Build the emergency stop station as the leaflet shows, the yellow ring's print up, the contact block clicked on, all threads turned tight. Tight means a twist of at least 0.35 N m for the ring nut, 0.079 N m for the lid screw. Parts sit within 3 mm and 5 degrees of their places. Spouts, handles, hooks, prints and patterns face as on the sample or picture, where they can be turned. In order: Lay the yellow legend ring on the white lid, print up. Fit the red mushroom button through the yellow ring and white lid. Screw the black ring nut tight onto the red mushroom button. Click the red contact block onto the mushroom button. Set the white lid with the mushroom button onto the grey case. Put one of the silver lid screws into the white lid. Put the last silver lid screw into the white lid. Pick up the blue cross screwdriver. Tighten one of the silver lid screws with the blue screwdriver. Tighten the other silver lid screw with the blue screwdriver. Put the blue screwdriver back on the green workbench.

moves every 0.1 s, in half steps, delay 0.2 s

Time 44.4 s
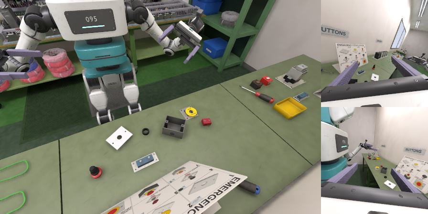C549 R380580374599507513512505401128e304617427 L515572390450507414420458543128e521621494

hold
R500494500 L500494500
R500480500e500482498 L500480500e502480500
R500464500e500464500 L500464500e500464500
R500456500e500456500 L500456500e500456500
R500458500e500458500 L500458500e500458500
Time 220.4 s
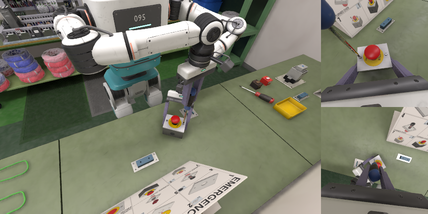C549 R531601347501600500431500428034e457543332 L522652350484581443404500527101e588564427

R500500498500392500500
R500500498500390500500
R500500498498390500500
R500498498498392500500
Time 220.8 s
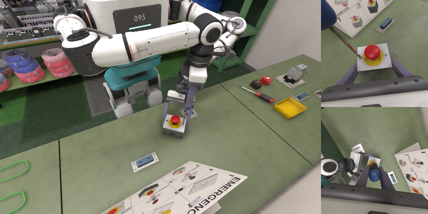C549 R531601346501600500506500400034e457544331 L522652350484581443404500527101e588564427

R502498498500392500500
R502500498500390500500
R502500500500390500500
R502500500498392500500
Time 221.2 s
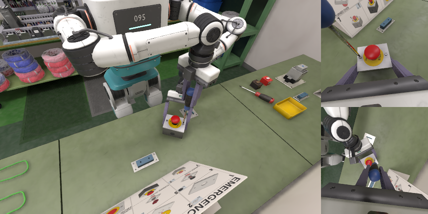C549 R531601346501600500577500437034e457545331 L522652350484581443404500527101e588564427

R502500500498392500500
R502500500500390500500
R502500500500390500500
R502500500498392500500
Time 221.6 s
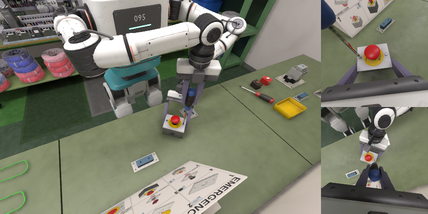C549 R531601346501600500599499514034e458545332 L522652350484581443404500527101e588564427

R502498502498392500500
R500498502500390500500
R500500502500390500500
R500502502498398500500
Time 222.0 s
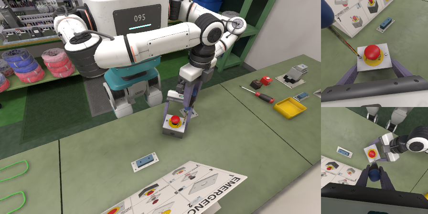C549 R532601346501600500557499582034e458546332 L522652350484581443404500527101e588564427

R500510502498436500500
R500518500500486500500
R500514498500544500500
R500506498500586500500
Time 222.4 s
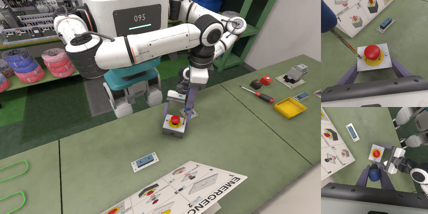C549 R532603346501600500514500599034e458547332 L522652350484581443404500527101e588564427

R500506498500606500500
R500506498502610500500
R498506498502610500500
R498506498500610500500
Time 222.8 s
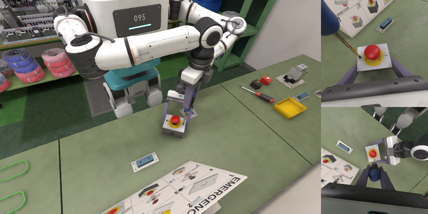C549 R532603346501600500576500566034e458547332 L522652350484581443404500527101e588564427

R498506498500612500500
R498506498502612500500
R498506498502610500500
R498506500500610500500
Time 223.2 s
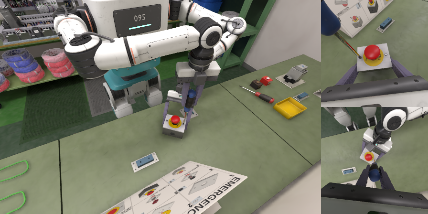C549 R531603346501600500599499489034e458546331 L522652350484581443404500527101e588564427

R498506500500612500500
R498506500502612500500
R498506500502610500500
R498506502500610500500
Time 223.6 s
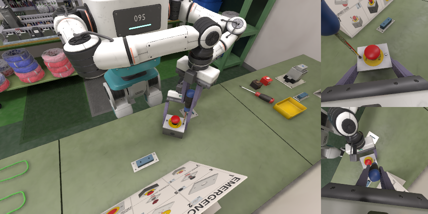C549 R531603346501600500560499420034e457546331 L522652350484581443404500527101e588564427

R498506502500610500500e502510500
R498506502502610500500
R500506500502612500500
R500506502502612502500
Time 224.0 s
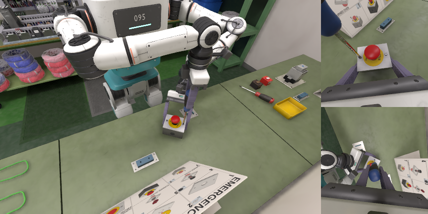C549 R531603347501600499483500402034e457547331 L522652350484581443404500527101e588563427

R500506502502610502500
R500506502502610500500
R500506502502612500500
R502506500502612500500
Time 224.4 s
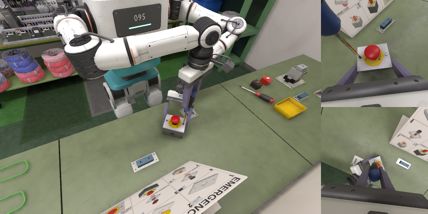C549 R531603347501600499416501446034e458546331 L522652350484581443404500527101e588563427

R502506500502610500500
R502506500502602500500
R502506500500564500500
R500506500500524500500
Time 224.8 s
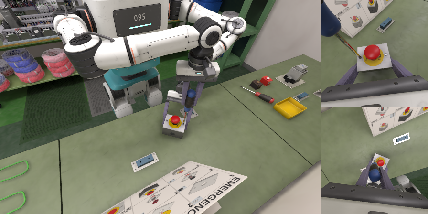C549 R531603347501600500403501523034e458546332 L522652350484581443404500527101e588563427

hold
hold
R500494500
R500486500500494500500
